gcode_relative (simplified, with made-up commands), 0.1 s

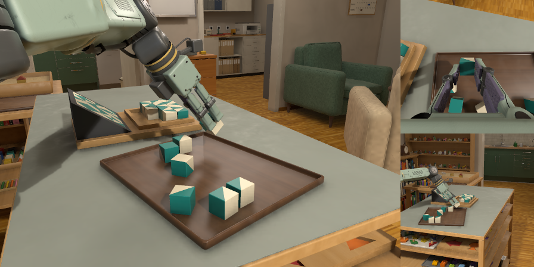R 741 37 92, 60 14 -79, 23 -97 1, 31. Base. Camera 472 -538 272, 38 86 -33, 91 -41 -2

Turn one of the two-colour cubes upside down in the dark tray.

G91 G1 X-1.1 Y-12.7 Z-7.1 A0.8 B-3.6 C-0.6 S27.7
